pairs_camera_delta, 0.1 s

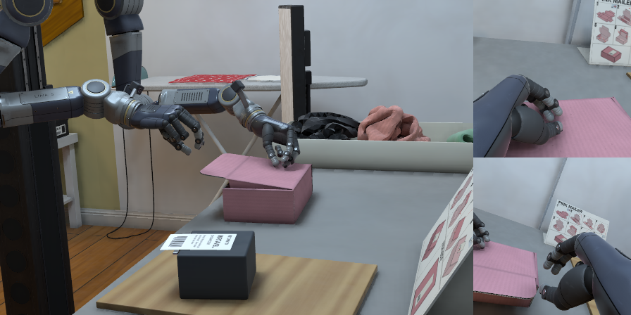R -98 -26 1504, 62 76 20, 70 -42 -57, 21, tips 15 29 124, 24 64 126, 7 64 125, -10 41 65, -22 39 59. L 102 7 1611, 0 84 -54, -98 10 16, 5, tips 14 -37 125, 24 -57 125, 6 -57 125, -9 -41 66, -21 -39 60. Base. Camera 1225, -4 -97 -22

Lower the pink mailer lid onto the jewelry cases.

R: position x=+11 y=+0 z=+32 rotation rx=-4.8 ry=-1.5 rz=-0.9 grip=-10 thumb thumb_x=+0 thumb_y=+5 thumb_z=+0 index index_x=+0 index_y=-6 index_z=+0 middle middle_x=+0 middle_y=-5 middle_z=+0 ring ring_x=+0 ring_y=+0 ring_z=+0 little little_x=+0 little_y=+0 little_z=+0 | L: position x=-1 y=+2 z=+0 rotation rx=+0.1 ry=+0.0 rz=+0.2 grip=-5 thumb thumb_x=+0 thumb_y=-6 thumb_z=+0 index index_x=+0 index_y=+5 index_z=+0 middle middle_x=+0 middle_y=+6 middle_z=+0 ring ring_x=+0 ring_y=+0 ring_z=+0 little little_x=+0 little_y=+0 little_z=+0 | base forward=+0 left=+0 turn_left=+0.0
